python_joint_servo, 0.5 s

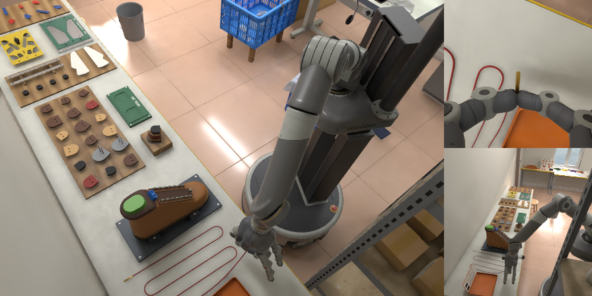R joints -41 51 11 89 -28 40 -81, 498 483 74, 11 9 -99, -67 74 -1, 0, tips 0 -12 158, 30 106 170, 0 8 160, -30 106 170. Torso joints 867. Base. Camera 701 771 1128, -16 -55 -82, -98 21 5
arm.servo_j([-0.713, 0.888, 0.191, 1.545, -0.490, 0.691, -1.414])
arm.gripper.move(0.000)
arm.move_thumb(0.000, -0.012, 0.158)
arm.move_index(0.030, 0.106, 0.170)
arm.move_middle(0.000, 0.008, 0.160)
arm.move_ring(-0.030, 0.106, 0.170)
torso.move(0.867)
base.move(0.000, 0.000, 0.000)

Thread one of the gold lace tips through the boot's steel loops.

arm.servo_j([-0.580, 0.529, 0.178, 1.978, -0.772, 0.357, -1.762])
arm.move_thumb(0.000, -0.010, 0.156)
arm.move_middle(0.000, 0.003, 0.158)
